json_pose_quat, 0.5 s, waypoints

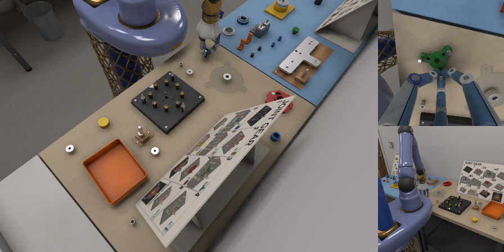R 304 127 874, -1 0 -100, 95 -32 -1, 3, tips 0 -8 147, 8 5 147, -9 5 147. Base. Camera 715 -445 1517, -30 36 -88, 73 68 3
{"arm": {"position": [0.304, 0.127, 0.874], "rotation": [0.003, -0.813, -0.582, 0.001], "gripper": 0.003, "thumb": [0.000, -0.008, 0.147], "index": [0.008, 0.005, 0.147], "middle": [-0.009, 0.005, 0.147]}, "base": [0.000, 0.000, 0.000]}

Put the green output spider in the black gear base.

{"arm": {"position": [0.306, 0.123, 0.890], "rotation": [0.003, -0.800, -0.599, 0.002], "gripper": 0.005, "thumb": [0.000, 0.008, 0.137], "index": [-0.010, -0.006, 0.133], "middle": [0.011, -0.006, 0.132]}}
